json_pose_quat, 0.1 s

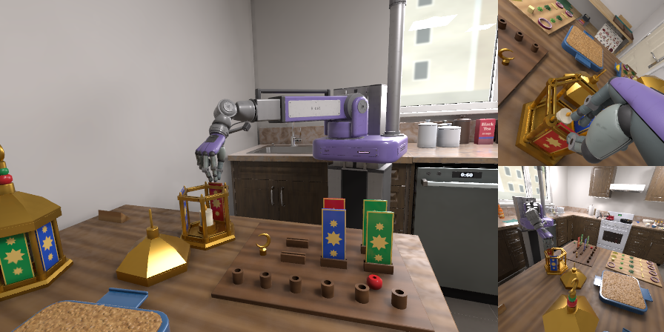R 668 -185 1020, 2 0 -100, 97 24 2, 16, tips 15 32 122, 24 63 123, 7 63 123, -9 31 77, -18 32 68. Base. Camera 1231 412 1200, -76 -62 -19, -62 78 -6
{"arm": {"position": [0.668, -0.185, 1.020], "rotation": [0.006, 0.617, 0.787, 0.006], "gripper": 0.016, "thumb": [0.015, 0.032, 0.122], "index": [0.024, 0.063, 0.123], "middle": [0.007, 0.063, 0.123], "ring": [-0.009, 0.031, 0.077], "little": [-0.018, 0.032, 0.068]}, "base": [0.000, 0.000, 0.000]}

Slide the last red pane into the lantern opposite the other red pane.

{"arm": {"position": [0.665, -0.153, 1.037], "rotation": [0.006, 0.615, 0.788, 0.006], "middle": [0.007, 0.064, 0.123], "little": [-0.018, 0.032, 0.070]}}
